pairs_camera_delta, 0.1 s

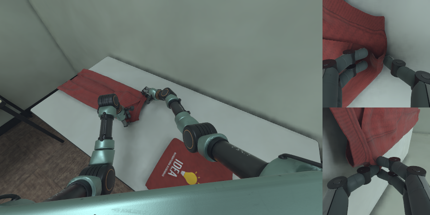R -112 -95 877, -65 -13 75, -47 -70 -54, 0, tips 0 -4 141, 12 8 145, -12 7 144. L -208 77 794, 15 44 88, 21 86 -47, 24, tips 0 20 143, 12 -21 145, -12 -22 145. Base. Head -6 54. Camera 710, 0 -58 -81

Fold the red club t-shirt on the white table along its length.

R: position x=+0 y=+0 z=+0 thumb thumb_x=+0 thumb_y=+21 thumb_z=-13 index index_x=+0 index_y=-18 index_z=-9 middle middle_x=+0 middle_y=-18 middle_z=-9 | L: position x=+0 y=-1 z=+2 rotation rx=+0.7 ry=+0.0 rz=+0.0 grip=-24 thumb thumb_x=+0 thumb_y=-22 thumb_z=-9 index index_x=+0 index_y=+18 index_z=-6 middle middle_x=+0 middle_y=+19 middle_z=-7 | base forward=+0 left=+0 turn_left=+0.0
